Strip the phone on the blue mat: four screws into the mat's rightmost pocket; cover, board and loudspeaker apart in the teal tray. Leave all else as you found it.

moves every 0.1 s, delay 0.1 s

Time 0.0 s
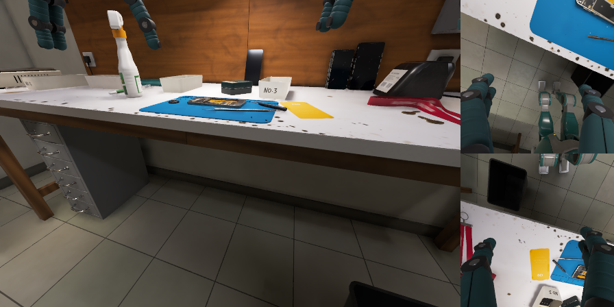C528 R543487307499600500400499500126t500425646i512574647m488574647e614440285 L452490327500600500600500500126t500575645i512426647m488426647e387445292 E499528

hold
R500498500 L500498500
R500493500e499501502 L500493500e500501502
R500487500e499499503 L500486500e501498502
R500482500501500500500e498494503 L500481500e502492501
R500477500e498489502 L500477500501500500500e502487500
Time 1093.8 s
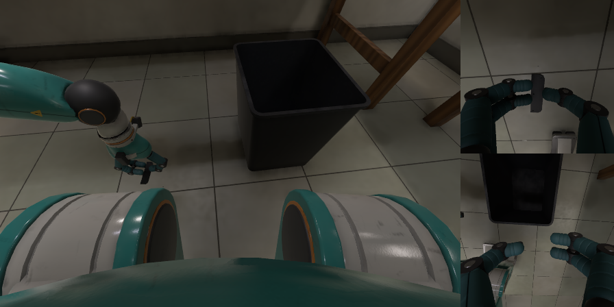C557 R556506331502600501597497524035t500473629i512526630m488526630e620468300 L443606305498600499600502500013t500515630i512486631m488486631e384508281 E500557

hold
L500501500
hold
hold
L496511499500499500500
L490527497500496500500
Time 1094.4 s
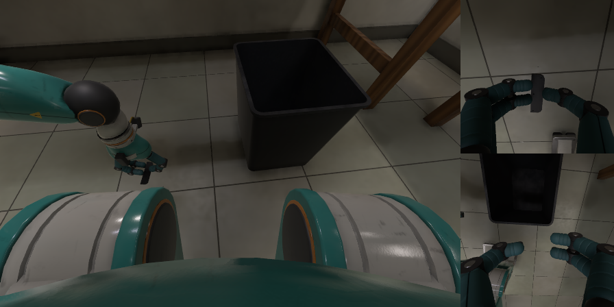C557 R557504333502600501597497524035t500473629i512526630m488526630e620467302 L443605307498600500600502500013t500515630i512486631m488486631e384507282 E500557

L487538496500495500500
L486541496500495500500
R500501500 L489536497500496500500
L495528499
L499518499
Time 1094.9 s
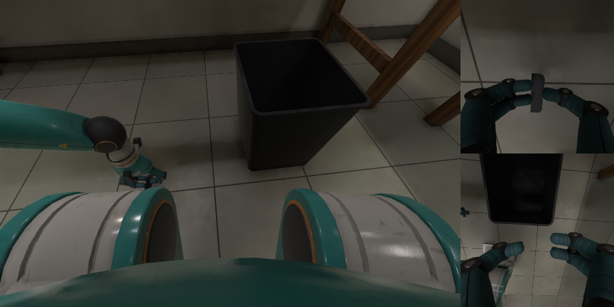C557 R557504333502600501597497524035t500473629i512526630m488526630e620467302 L437624305498600499600502508013t500515630i512486631m488486631e389514278 E500557

hold
hold
hold
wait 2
L499501501
hold
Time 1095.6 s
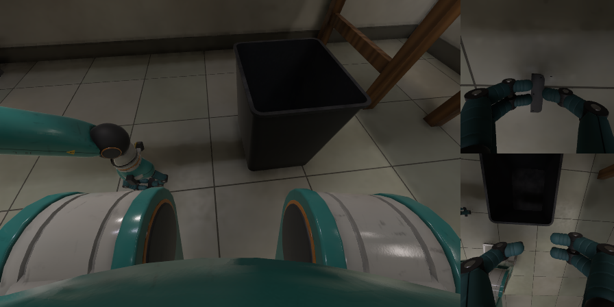C557 R557504333502600501597497524035t500473629i512526630m488526630e620467302 L437627305498600500600502508013t500515630i512486631m488486631e391516278 E500557

L500500500
hold
hold
L502505506
L505510512
L507511514
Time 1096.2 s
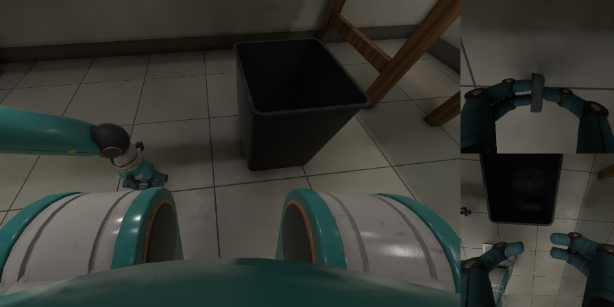C557 R557504333502600501597497524035t500473629i512526630m488526630e620467302 L437628306498600500600502508013t500515630i512486631m488486631e392516278 E500557

L505511513
L503511508
L501510503
L500506500
hold
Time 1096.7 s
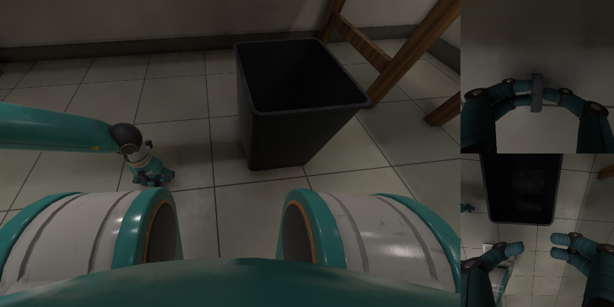C557 R557504333502600501597497524035t500473629i512526630m488526630e620467302 L439634311498600499600502508013t500515630i512486631m488486631e399520281 E500557

hold
hold
L499501500
L499502500
L500503500
L501503500
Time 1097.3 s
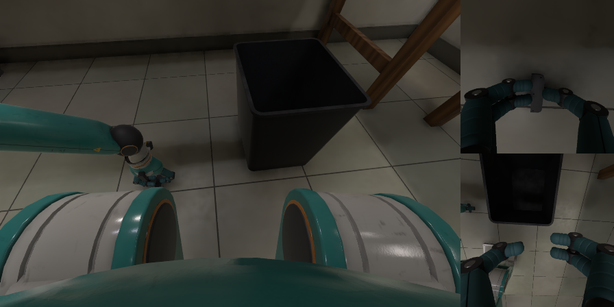C557 R557504333502600501597497524035t500473629i512526630m488526630e620467302 L439635311498600500600502508013t500515630i512486631m488486631e400520281 E500557

L501503500
L500503500
L500503500
L500503500
L500500500
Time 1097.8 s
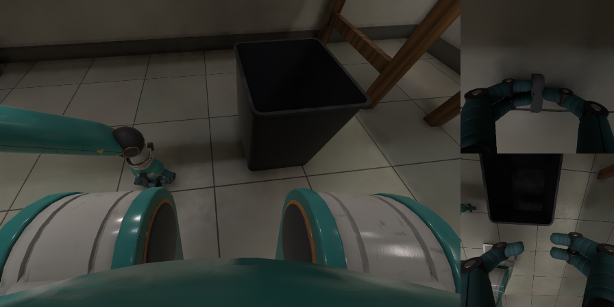C557 R557504333502600501597497524035t500473629i512526630m488526630e620467302 L439636311498600500600502508013t500515629i512486631m488486631e401521281 E500557

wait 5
Lt500499500
Lt500499500i500501500
Lt500501500i500499500m500499500
Lt500503500i500497500m500497500
Lt500504500i500496500m500496500
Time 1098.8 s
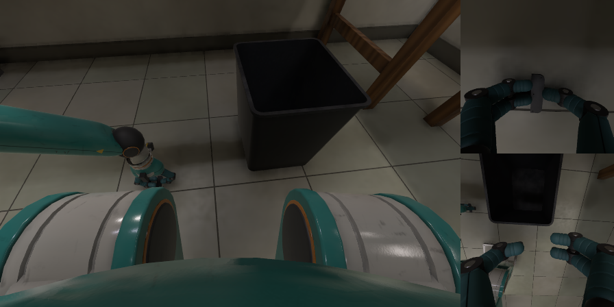C557 R557504333502600501597497524035t500473629i512526630m488526630e620467302 L439636311498600500600502508013t500515630i512486631m488486631e401521281 E500557

Lt500508500i500492500m500492500
Lt500507500i500493500m500493500
hold
hold
hold
